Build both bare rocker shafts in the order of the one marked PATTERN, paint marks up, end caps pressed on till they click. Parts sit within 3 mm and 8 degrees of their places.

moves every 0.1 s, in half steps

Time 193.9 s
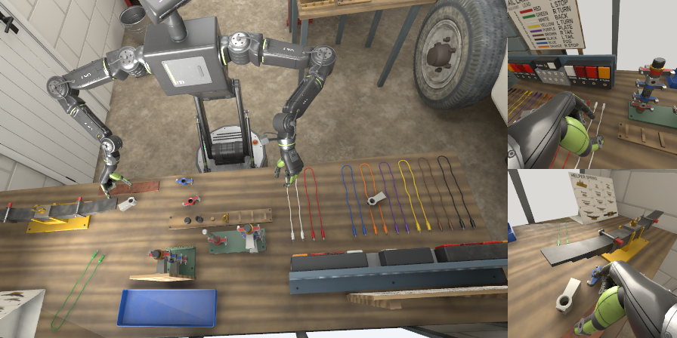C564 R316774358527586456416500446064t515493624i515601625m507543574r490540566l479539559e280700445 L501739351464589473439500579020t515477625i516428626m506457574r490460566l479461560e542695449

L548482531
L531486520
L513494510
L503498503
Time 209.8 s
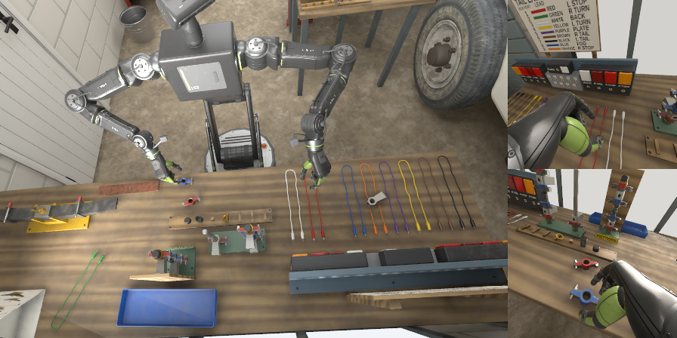C564 R384775374546589502505500400032t515514625i516579625m506544574r490540566l479539559e298706433 L523737346464589472439500579020t515477625i516428626m506457575r490460566l479461560e560694448

R506518489i500495500e507508482
R513536482501500501500t500504500i500497500
R510542487t500506499i500495499
R501536499t500504500i500496500
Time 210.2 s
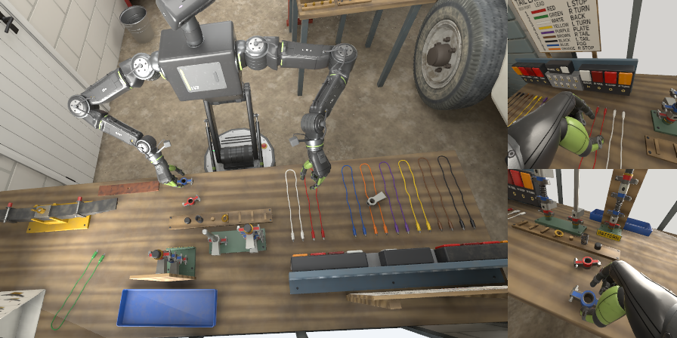C564 R386781371545589503505501400024t515520624i516574625m506544574r490540566l479539559e300710429 L523737346464589472439500579020t515477625i516428626m506457575r490460566l479461560e560694448

R499522501t499504500i499496500
R497510503t499503500i499497500
R500504503t500504500i500496500
Rt500504500i500496500
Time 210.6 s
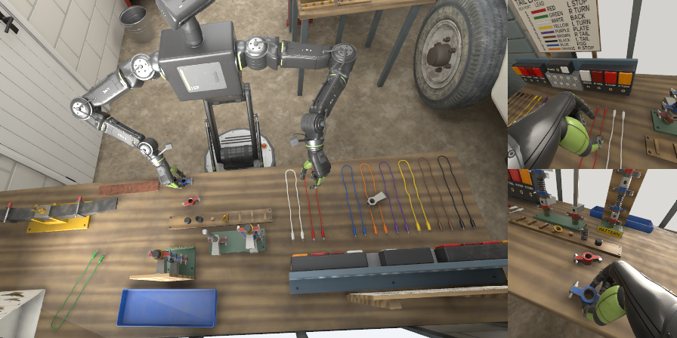C564 R386785371545589502505500400018t515524624i515569625m507544574r490540566l479539559e301712428 L523737346464589472439500579020t515477625i516428626m506457575r490460566l479461560e560694448

Rt500504500i500496500
Rt500501500i500499500
Rt501507498i501494498m500500499r500500499l500500499
Rt501514496i502487496m500500497r500500497l501500497
R499496501t501517495i502484495
R500482500m500500497r500500497l501501497
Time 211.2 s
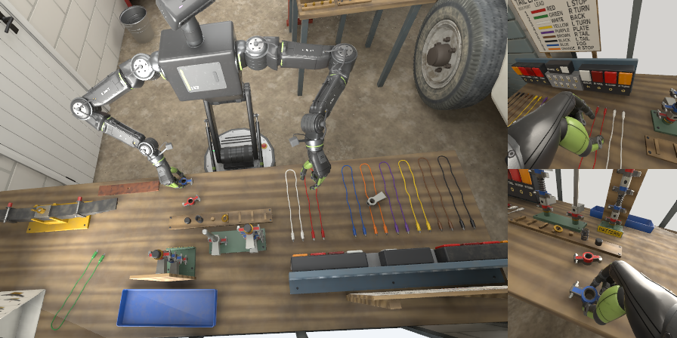C564 R386785371545589503504501400014t515527624i515567625m507544571r490540563l479539557e301712428 L523737346464589472439500579020t515477625i516428626m506457575r490460566l479461560e560694448

R501464499t502516496i502484496m500500497r500500497l501500498
R508444489m500500497l500500498
R515428476m500500497r500500497l500500498
R527418462
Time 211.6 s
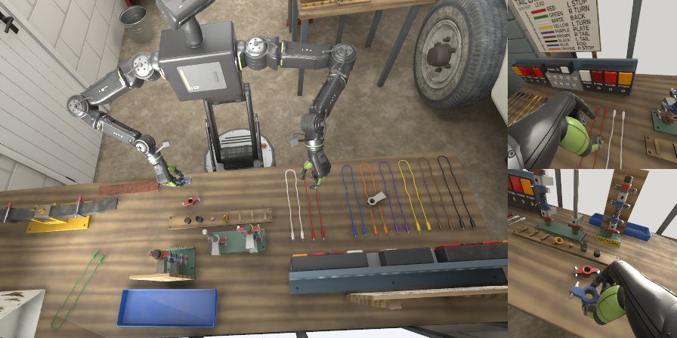C564 R388772367545589502504500400014t515527624i515567625m507544568r491540560l479540554e300708427 L523737346464589472439500579020t515477625i516428626m506457575r490460566l479461560e560694448

R535416447m500500497r500501497l500501498
R542420437e526484439
R545426435m500500497r499501498l500501498e535486433
R546430433e540486433
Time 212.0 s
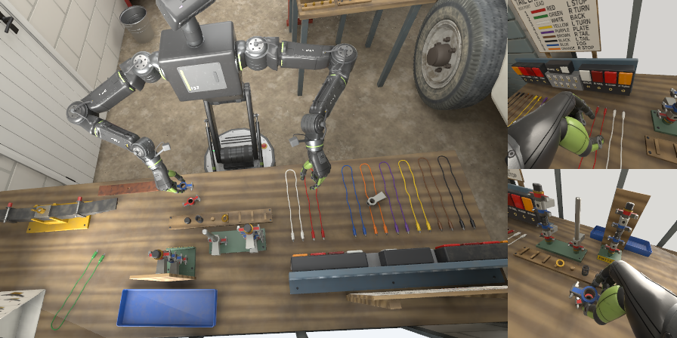C564 R398755353545589503505501400014t515527624i515567625m507544564r490541557l479541552e306705415 L523737346464589472439500579020t515477625i516428626m506457575r490460566l479461560e560694448

R546432430e542482435
R546434427497502500500m500501499r500501499l500501499e546480436
R546436427
R547434426
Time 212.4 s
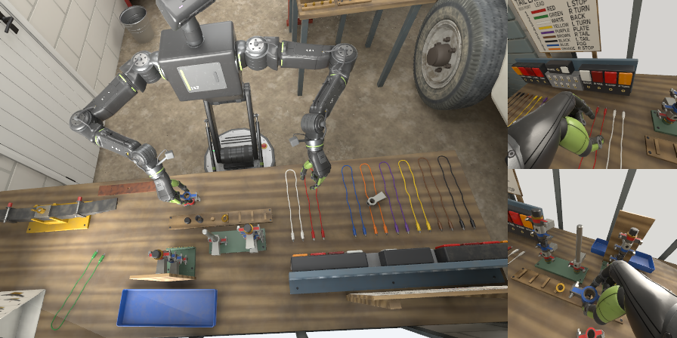C564 R409741336545589502504500400014t515527624i515567625m507545563r490542556l478542551e316701400 L523737346464589472439500579020t515477625i516428626m506457575r490460566l479461560e560694448

R547436426
R547438426
R545438426
R540442430e568468457
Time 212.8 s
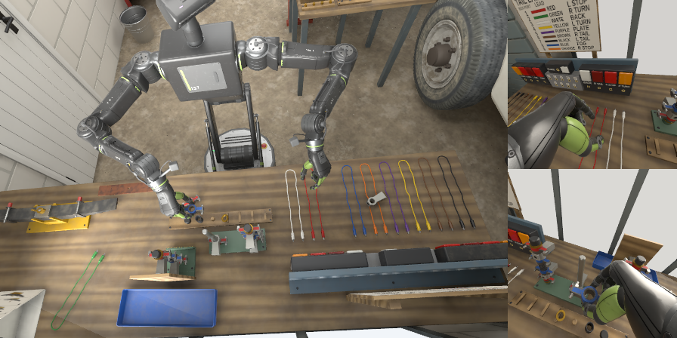C564 R419728320545589503504501400014t515527624i515567625m507545563r490542556l478542551e331696388 L523737346464589472439500579020t515477625i516428626m506457575r490460566l479461560e560694448

R538448436
R529456450
R520470466
R508482483
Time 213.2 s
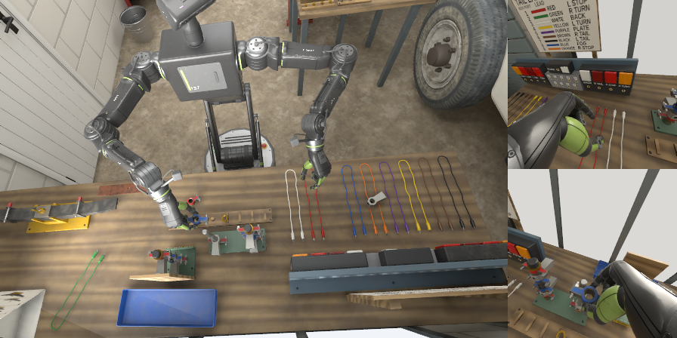C564 R426720310545589502504500400014t515527624i515567625m507545563r490542556l478542551e343691382 L523737346464589472439500579020t515477625i516428626m506457575r490460566l479461560e560693448

hold
hold
hold
hold
hold
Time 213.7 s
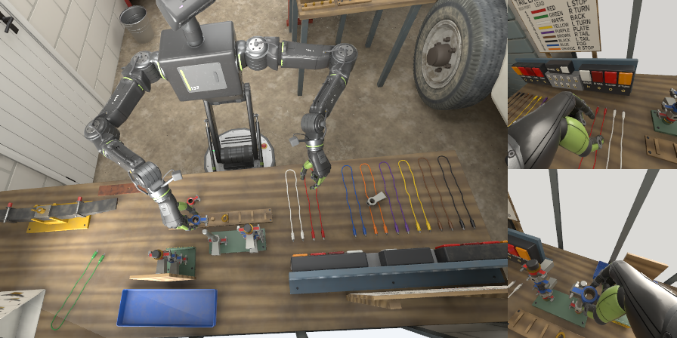C564 R426720309545589502504500400014t515527624i515567625m507545563r490542556l478542551e343690382 L523737346464589472439500579020t515477625i516428626m506457575r490460566l479461560e560693449

R515500479
R531502457
R532502462
R520504474
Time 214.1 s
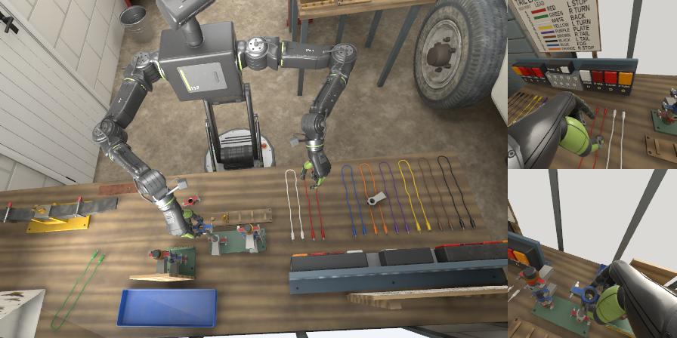C564 R431721303545589502504500400014t515527624i515567625m507545563r490542556l478542551e352691379 L524737346464589472439500579020t515477625i516428626m506457575r490460566l479461560e560693449

R507504490
R497504500
R496508504
R497512503
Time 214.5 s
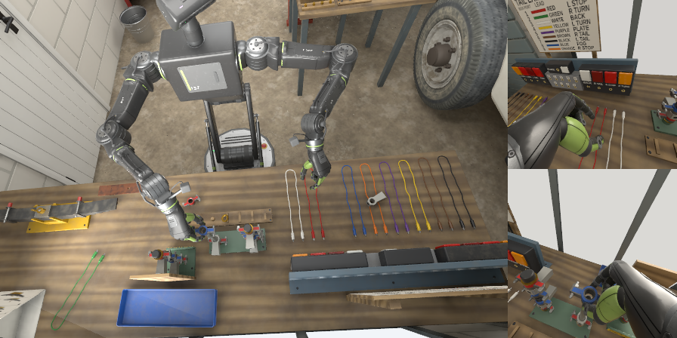C564 R432723301545589502504500400014t515527624i515567625m507545563r490542556l478542551e354692379 L523737346464589472439500579020t515477625i516428626m506457575r490460566l479461560e560693448

R499514501
R499520501
R497536503t500516496i503484495r500501499e500512500
R497556503
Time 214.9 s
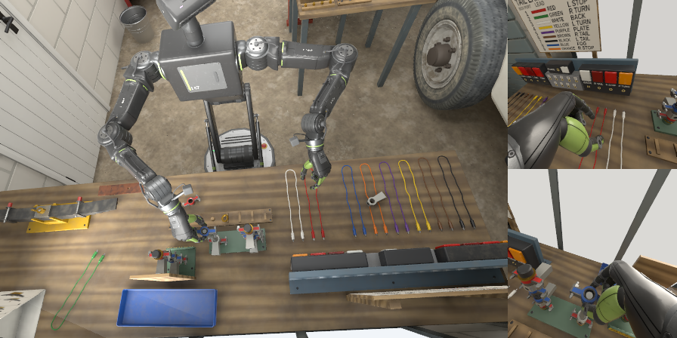C564 R432729301545589502504500400014t515526624i515566625m507545563r490542556l478542551e354694379 L523737346464589472439500579020t515477625i516428626m506457575r490460566l479461560e560694448

R497580503
R497600503
R497608503
R497604503e514550506
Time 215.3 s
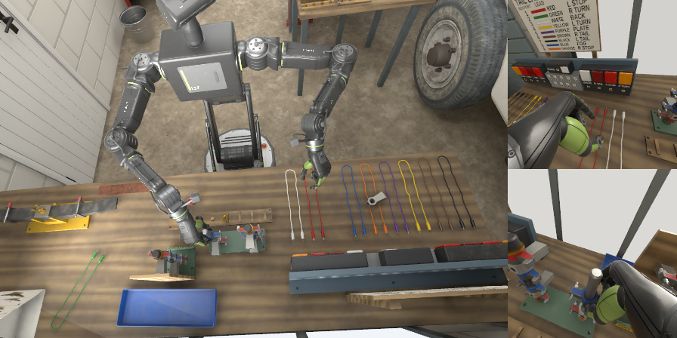C564 R432750301545589502504500400014t514526624i516566625m507545563r490543556l478542551e354705380 L523737346464589472439500579020t515477625i516428626m506457575r490460566l479461560e560694448

R497574503t503517495
R499542504500498500500t502513497i501489497
R499520504t501504499i501496499
R497508503t500499500i500501500
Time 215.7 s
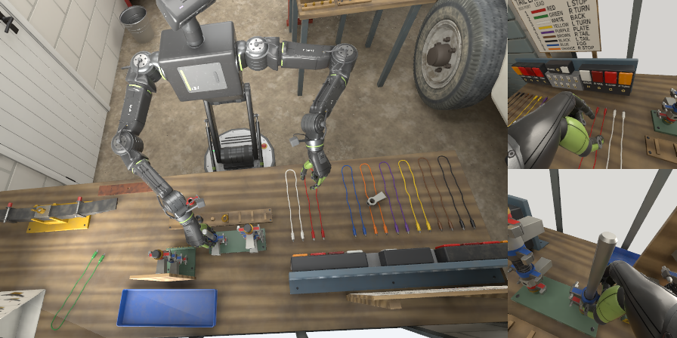C564 R432762301545589503505500400015t514526624i515567625m507545563r490543556l478542551e356710381 L523737346464589472439500579020t515477625i516428626m506457575r490460566l479461560e560694449

Rt499496500i500503500
Rt499495500i500504500
Rt500493500i500507500m500499505r500499504l500498504
Rt501495500i500505500m500498507l500499503
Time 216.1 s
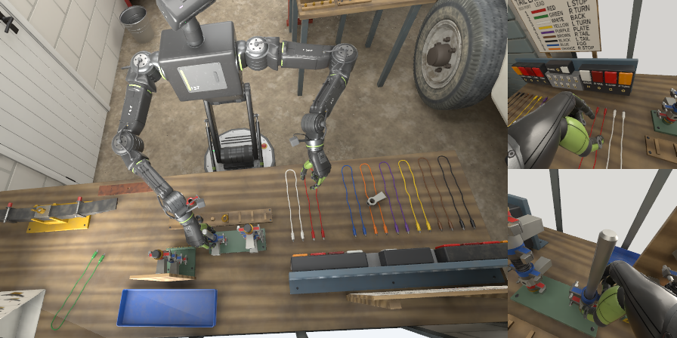C564 R432762301545589503505500400022t513521624i516572625m507545564r490542556l478541551e356711381 L523737346464589472439500579020t515477625i516428626m506457575r490460566l479461560e560694448

Rm500498508r500498507l501498506
R497490503t501496500i499504500m499500506r500499503l500500503
R493480501r500500502l500500503
R480470500i500503500m500501502r500500502l500500502
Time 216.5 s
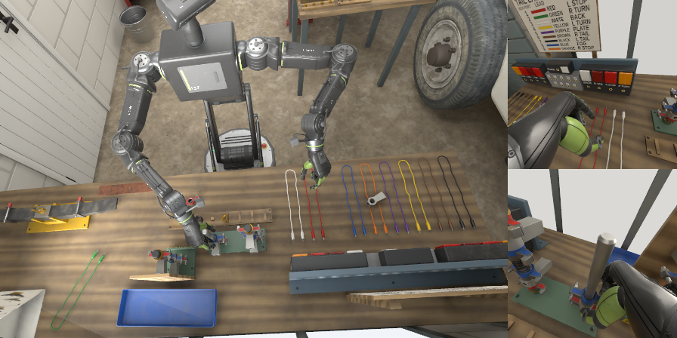C564 R432761301545589502505500400029t514516624i515577625m506543573r490541562l478540557e356710381 L523737346464589472439500579020t515477625i516428626m506457575r490460566l479461560e560694448

R462464502m500500501
R446468512500498500500t501505500i501496500r500499503l501499502
R435478529500494500500t501510499i501491499m500500498r500500501l501499500
R434500550500488500500t501504500i500497500m500500501r500500502l501499501e424498529
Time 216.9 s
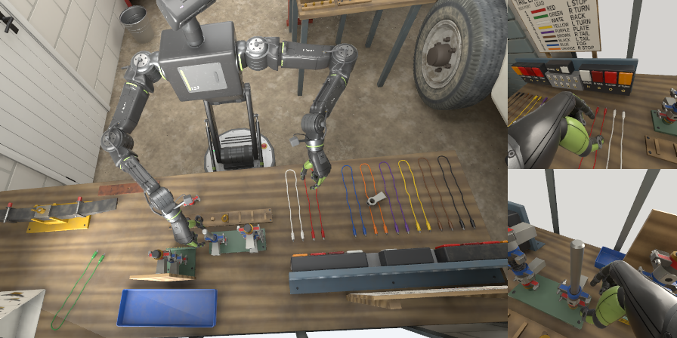C564 R421755303545589503507500400024t515520624i516574625m506543573r490540565l479539559e345708383 L523737346464589472439500579020t515477625i516428626m506457575r490460566l479461560e560694448

R441524568501486499500t500498500i499502500m500500501l500500501e421504537
R454540578501486499500
R462546578501486499500
R471542567500488500500
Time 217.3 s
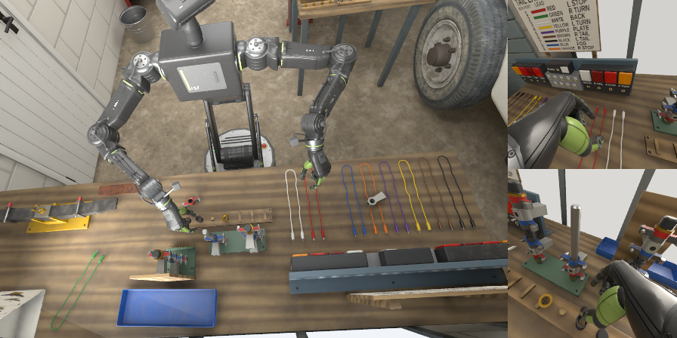C564 R410762319545589507517500401027t515518624i515576625m506543574r490540566l479539560e329710392 L523737346464589472439500579020t515477625i516428626m506457575r490460566l479461560e560694449

R478532551500490500500
R488520533501492499500
hold
hold
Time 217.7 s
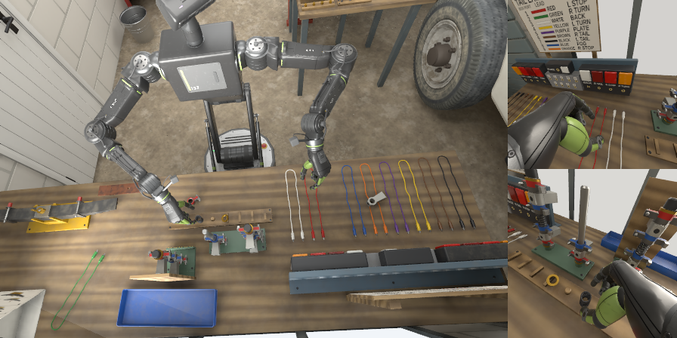C564 R407767326544589510522500402027t515518624i515576625m506543574r490540566l479539560e324712397 L523737346464589472439500579020t515477625i516428626m506457575r490460566l479461560e560694448

R499496501
hold
R503508497t500502500i500498500
R510528490t500506500i501494500m500500498r500500498l500500498
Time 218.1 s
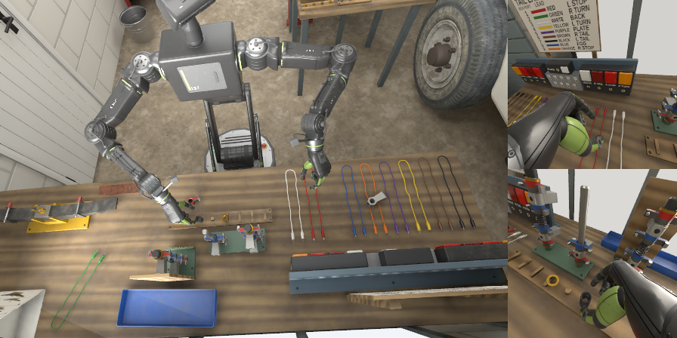C564 R408768326544589510522500402027t515518624i515576625m506543574r490540566l479539560e324712396 L523737346464589472439500579020t515477625i516428626m506457575r490460566l479461560e560694448

R513540490t500501500i500499500m500501500r499500500l501500500
R507542496t500505500i500495500m500500499r500500499l500500499
R500534500m500500501r500500501l500500501
R497520503
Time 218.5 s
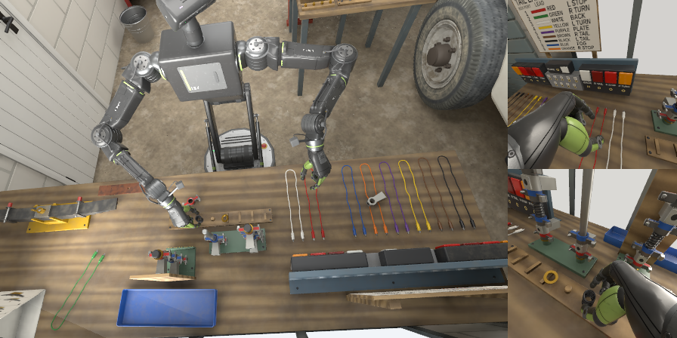C564 R410777324544589511522500403019t515523624i515571625m506544573r490540565l479539559e328717395 L523737346464589472439500579020t515477625i516428626m506457575r490460566l479461560e560694448

Rt500503500i500496500
R499500501t500503500i500496500
Rt500503500i500496500
Rt500503500i500496500
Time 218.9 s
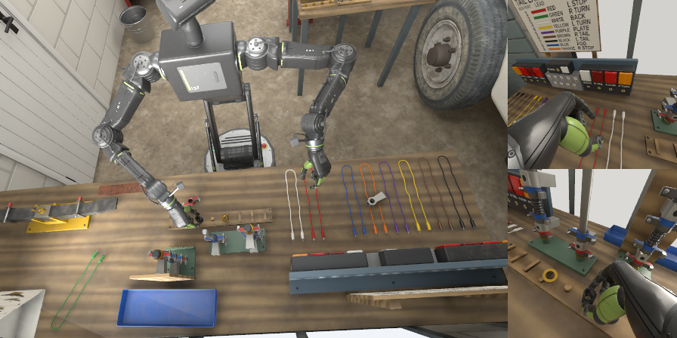C564 R410778324545589510522500402014t515526624i515567625m506543574r490540566l478539560e329718395 L523737346464589472439500579020t515477625i516428626m506457575r490460566l479461560e560694448

Rt500499500i500498500
Rt500503499i500497499l500500499
Rt500508498i501493498m500500497r500500497l501500497
Rt501510498i501491498
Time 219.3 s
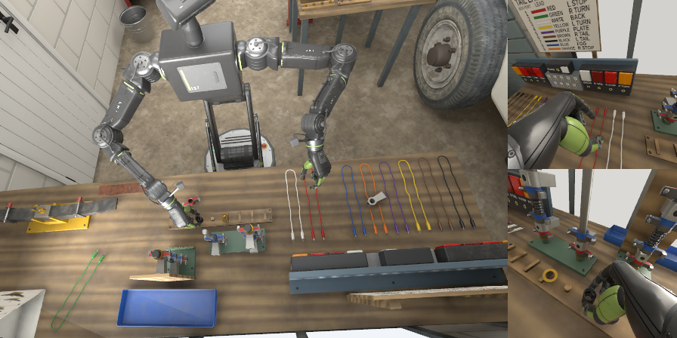C564 R410778324544589510522500402012t515527624i516565625m506544572r490540564l479539558e329718395 L523737346464589472439500579020t515477625i516428626m506457575r490460566l479461560e560694448

Rm500500497r500500497l501501497
Rt501509498i501491498m500500497r500500497l501500497
Rm500500497l500500498
Rm500500497r500500497l500500498
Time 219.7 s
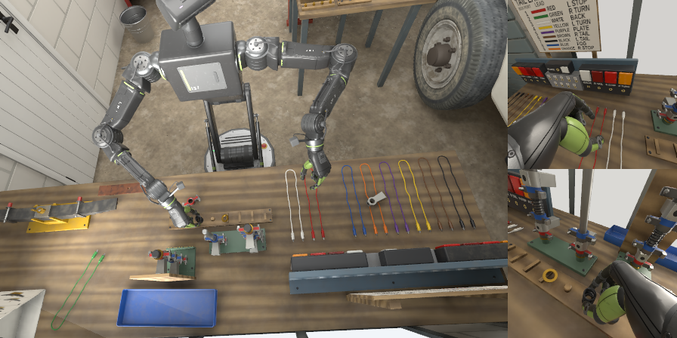C564 R410778324544589510522500402012t515528624i515565625m506544569r490540561l479540555e329718395 L523737346464589472439500579020t515477625i516428626m506457575r490460566l479461560e560694448

Rm500500497r500500497l500500498
hold
R497492503m500500497r500501497l500501498
R497478503
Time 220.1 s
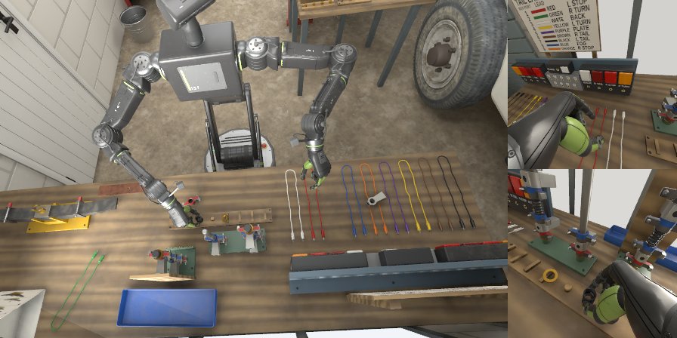C564 R410777324544589510522500402012t515528624i515565625m506544565r490541558l479540552e328717395 L523737346464589472439500579020t515477625i516428626m506457575r490460566l479461560e560694448

R499464501e494476494
R499452499m500501498r499501499l500501499e494474494
R501438496e496472493
R506418494
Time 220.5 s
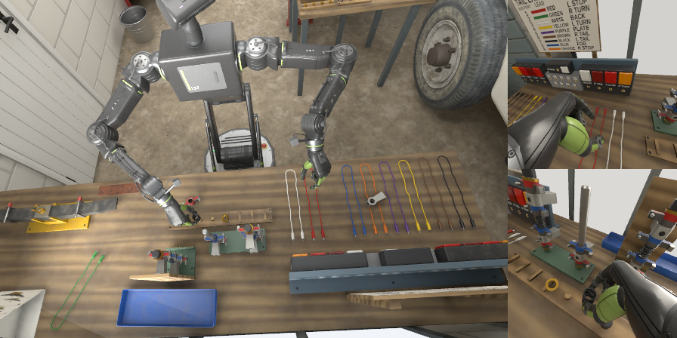C564 R410766323544589510522500402012t515528624i515565625m507545563r490542556l478541551e327712394 L523737346464589472439500579020t515477625i516428626m506457575r490460566l479461560e560694448

R511406491r500502499
R517402486
R524404481500500500500
R528406480
